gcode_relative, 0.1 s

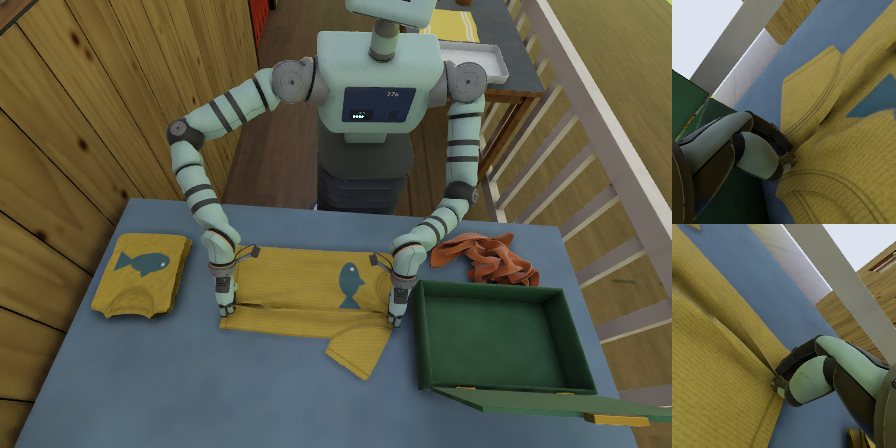R 559 -397 811, 1 0 -100, 100 -9 1, 4, tips 14 36 100, 17 51 103, 3 53 103. L 598 26 811, 0 0 -100, -100 9 0, 3, tips 14 -36 100, 17 -51 103, 4 -54 103. Base. Camera 863 -180 1697, -53 7 -85, 5 100 5

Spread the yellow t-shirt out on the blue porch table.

T1 G91 G1 X-1.0 Y0.0 Z0.2 A0.0 B0.0 C0.0 S19.1
T1 M100 (thumb) 0.1 -1.6 0.7
T1 M100 (index) 0.5 1.0 0.2
T2 G91 G1 X-1.1 Y0.4 Z-0.1 A0.0 B0.0 C0.0 S18.9
T2 M100 (thumb) -0.3 1.2 0.3
